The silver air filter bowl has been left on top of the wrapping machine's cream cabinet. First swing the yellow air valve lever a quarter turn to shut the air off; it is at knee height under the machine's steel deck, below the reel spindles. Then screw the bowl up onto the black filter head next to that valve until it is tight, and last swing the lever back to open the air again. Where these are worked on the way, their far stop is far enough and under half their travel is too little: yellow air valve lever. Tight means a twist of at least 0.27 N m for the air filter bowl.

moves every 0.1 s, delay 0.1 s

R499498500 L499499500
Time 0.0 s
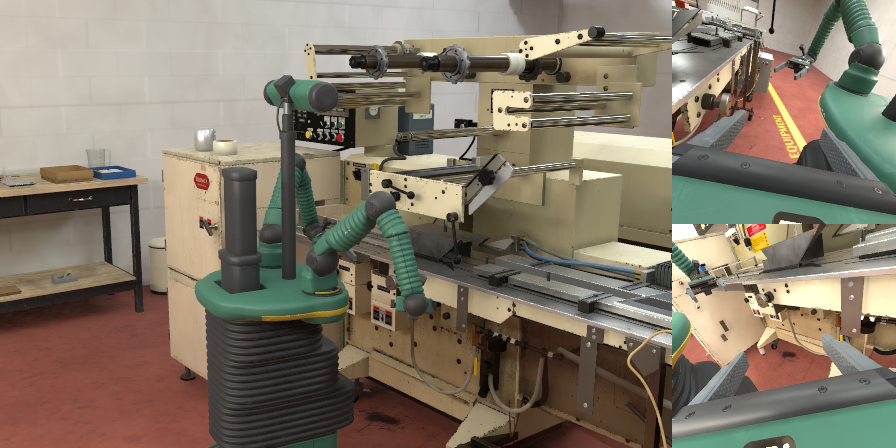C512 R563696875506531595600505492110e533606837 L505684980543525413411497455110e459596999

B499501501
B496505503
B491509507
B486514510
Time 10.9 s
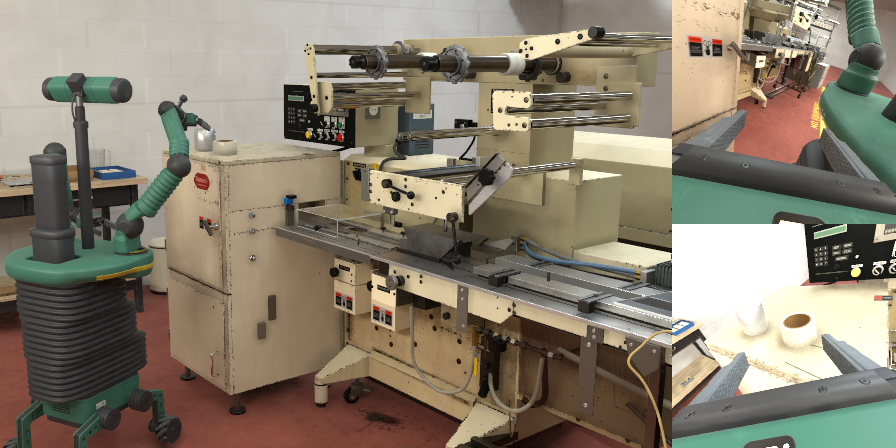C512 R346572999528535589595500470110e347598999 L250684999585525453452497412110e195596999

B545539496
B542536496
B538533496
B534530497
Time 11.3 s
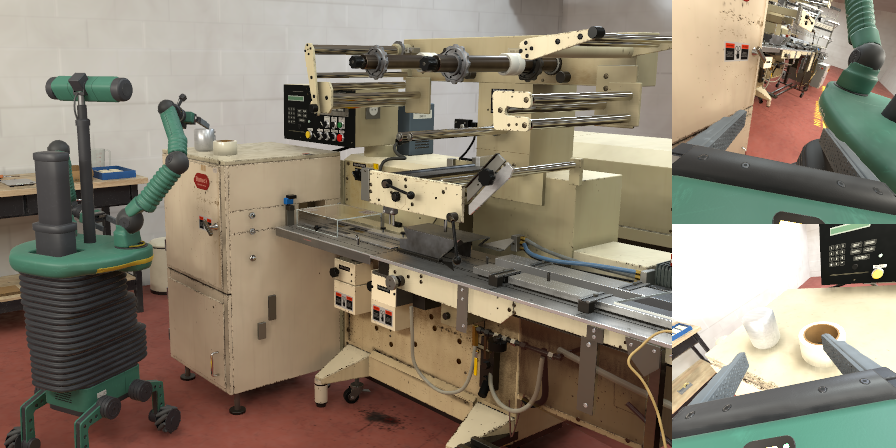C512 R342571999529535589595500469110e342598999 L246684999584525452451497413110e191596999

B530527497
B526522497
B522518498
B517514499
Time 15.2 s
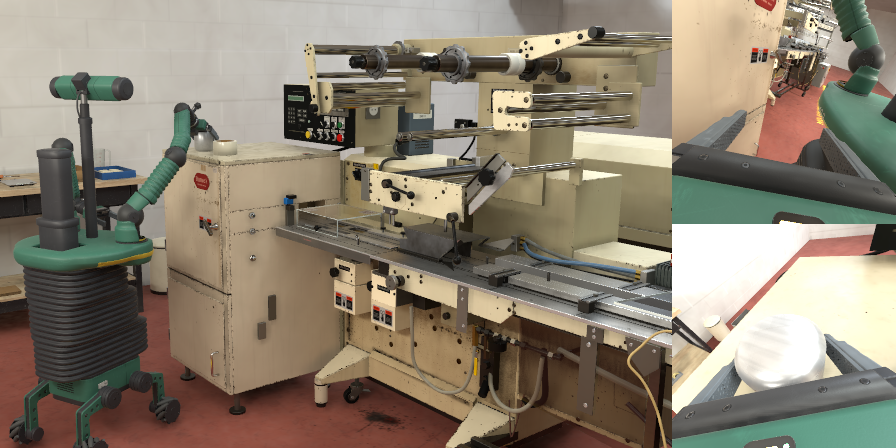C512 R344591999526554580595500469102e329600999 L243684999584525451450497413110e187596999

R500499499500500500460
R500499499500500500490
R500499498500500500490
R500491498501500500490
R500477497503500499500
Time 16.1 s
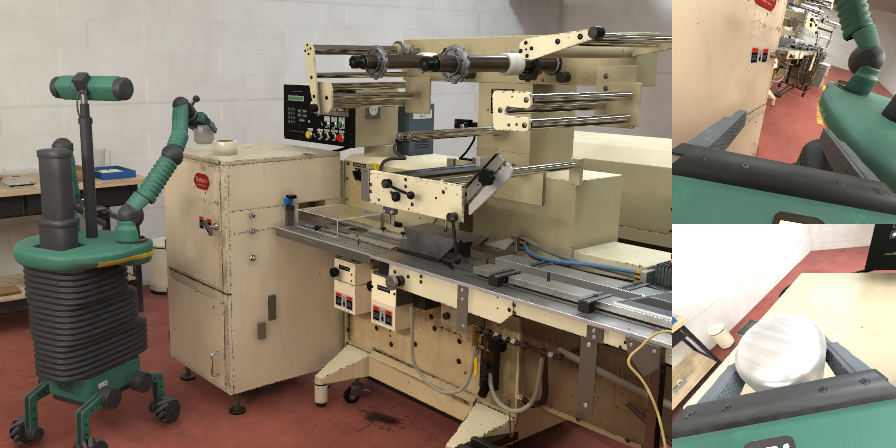C512 R343577999527546584595500469096e325596999 L243684999584525451450497413110e187596999

R490474466506500498500
R486486458503500499500
R485494453
R485497452
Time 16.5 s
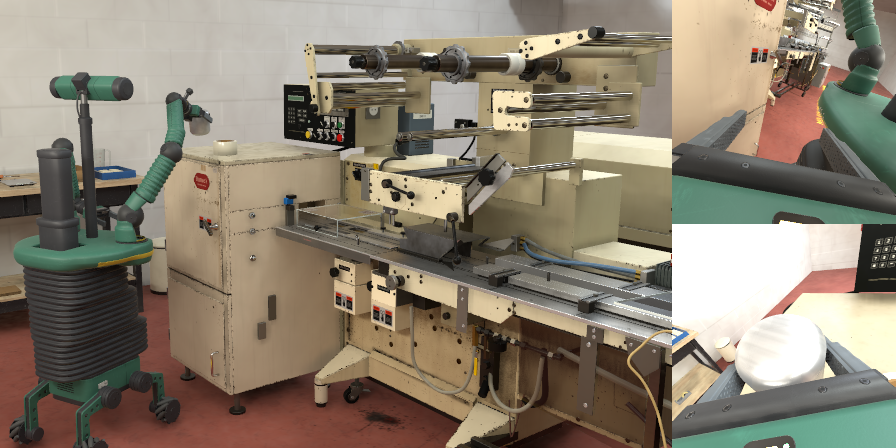C512 R339568999529538588595500469096e328593999 L243684999584525451450497413110e187596999

R488499463
R494500481
hold
R500499500
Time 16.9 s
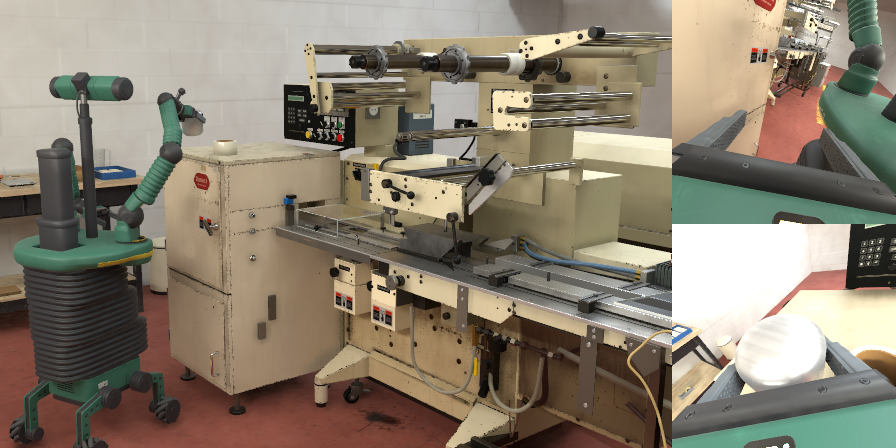C512 R335568999529539588595500469096e330593999 L243684999584525451450497413110e187596999

hold
B499499500
B497495499
B494488497
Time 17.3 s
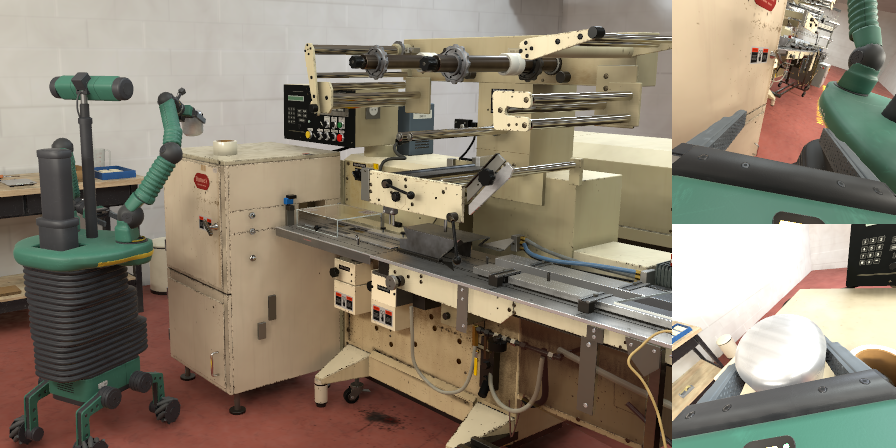C512 R335568999529539587595500469096e330593999 L243684999584525451450497413110e188596999

B490482496
B486476495
B482470494
B479465493
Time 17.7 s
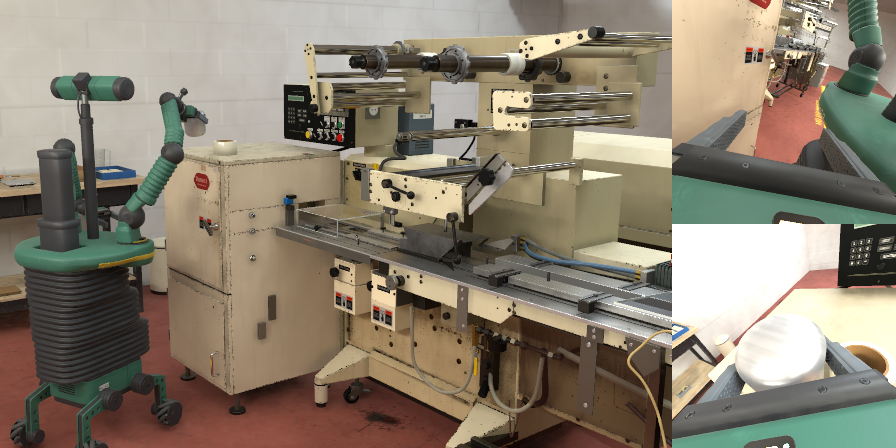C512 R341568999530539587595500467096e337593999 L249684999583525450449497414110e196596999

B476461491
B474457490
B471453489
B469449489
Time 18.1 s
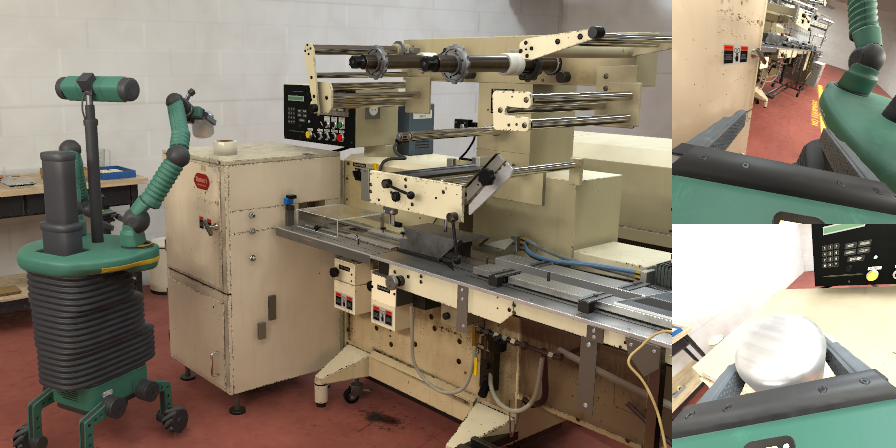C512 R355568999532539586594500465096e347593999 L262684999582525448447497415110e209596999

B467445488
B466442487
B464441487
B463440487
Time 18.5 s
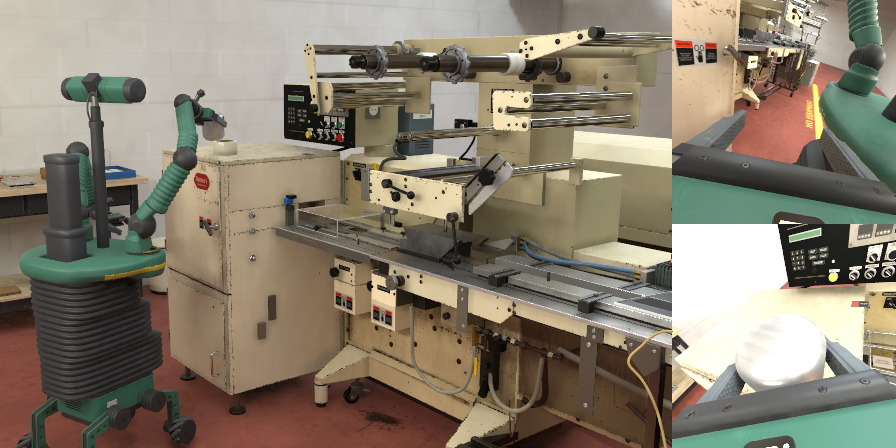C512 R372568999536539585592500461096e359593999 L278684999580525445444497417110e225596999

B463439486
B463439486
B464439486
B464440487
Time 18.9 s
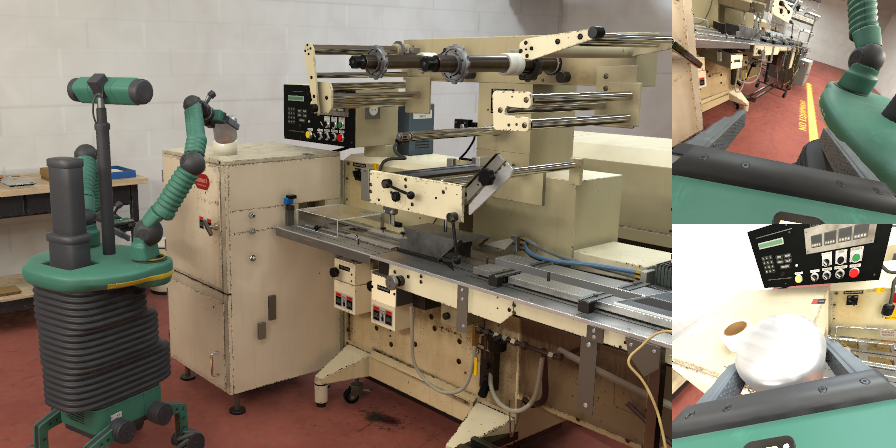C512 R389568999539539583590500457096e372593970 L295684999577525442440497420110e242596999

B465442487
B466445488
B468448488
B470451489
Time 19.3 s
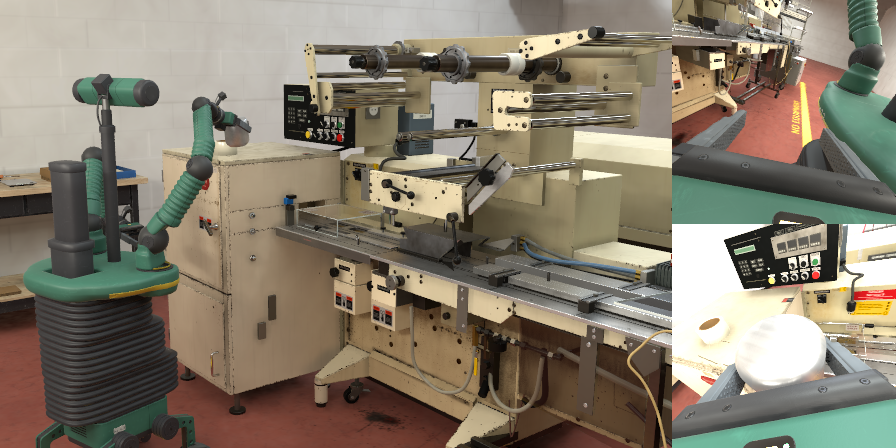C512 R404568999542539582589500454096e382593939 L309684999575525439437497422110e256597999

B473454490
B476459491
B479464492
B481469493
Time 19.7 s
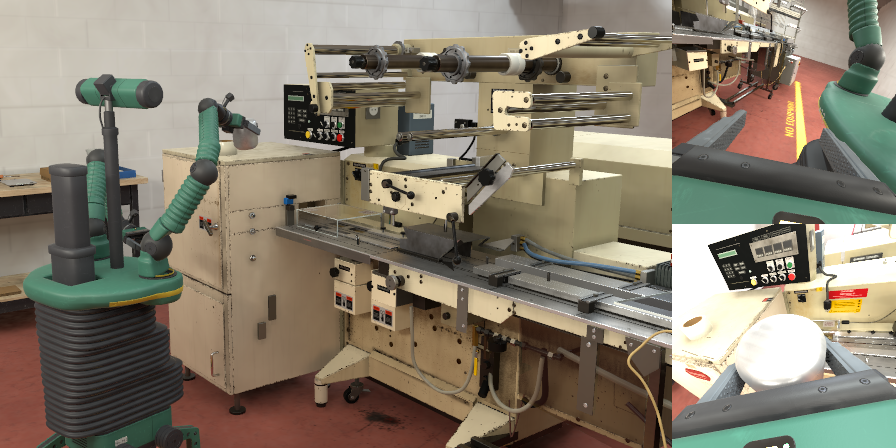C512 R416568999545539581587501451096e389593917 L320684999573525436435497424110e266597999

B484474494
B488480496
B492486497
B496492498
